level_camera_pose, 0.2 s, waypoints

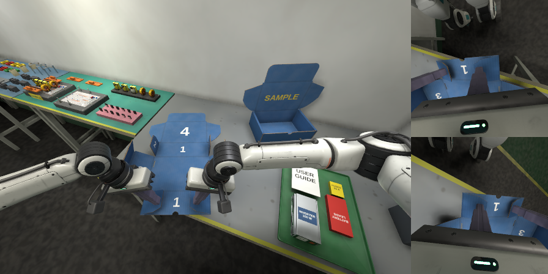R -30 528 197, -30 95 0, -95 -30 -1, 0. L -170 529 197, 30 95 0, -95 30 -1, 0. Base. Head 0 47. Camera 561, 0 73 68, 100 0 0
R493632299470595500405470499000 L457632299530595500405530499000 B500500500 E500500

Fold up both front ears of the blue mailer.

R492636299470595500405470499000 L458636299531595500405531499000
